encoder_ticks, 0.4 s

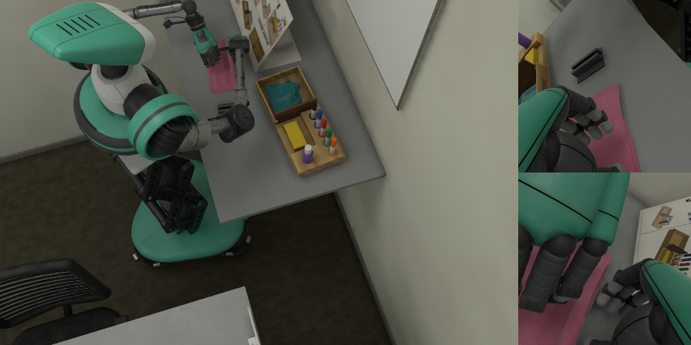R joints 46 5 -67 68 49 -51 -10, 472 132 44, 0 -1 -100, 47 88 -1, 36, tips 15 21 124, 21 72 125, 4 72 125, -12 73 122, -28 74 109. L joints 20 46 -34 96 86 -78 -86, 376 186 55, 9 -4 -100, 30 95 -1, 35, tips 15 -22 124, 21 -72 125, 4 -72 126, -13 -73 122, -28 -74 109. Torso joints 448. Base. Camera -179 -951 1761, 22 34 -92, 78 -62 -4
2574,2105,1290,2816,2608,1468,1937,36,15,21,124,21,72,125,4,72,125,-12,73,122,-28,74,109,2271,2576,1658,3146,3021,1161,1067,35,15,-22,124,21,-72,125,4,-72,126,-13,-73,122,-28,-74,109,448,0,0,2048

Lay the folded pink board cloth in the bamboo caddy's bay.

2573,2105,1290,2816,2606,1470,1939,36,15,21,124,21,72,125,4,72,125,-12,73,122,-27,75,109,2270,2569,1651,3134,3014,1164,1058,35,15,-22,124,21,-72,125,4,-72,126,-13,-73,122,-28,-75,109,448,0,0,2048
